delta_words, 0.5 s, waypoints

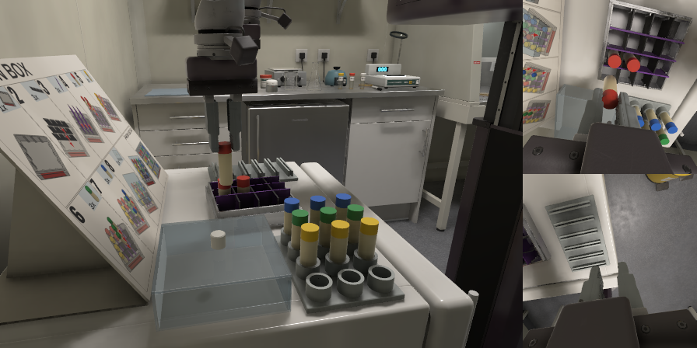R -35 74 822, 0 100 0, -20 0 98, 22. L -56 133 505, 1 100 0, 97 -1 26, 20. Base. Camera 276, 0 34 94, 100 0 0

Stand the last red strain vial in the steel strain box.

R right 0 L right 1 down 51 close 4 B500500500
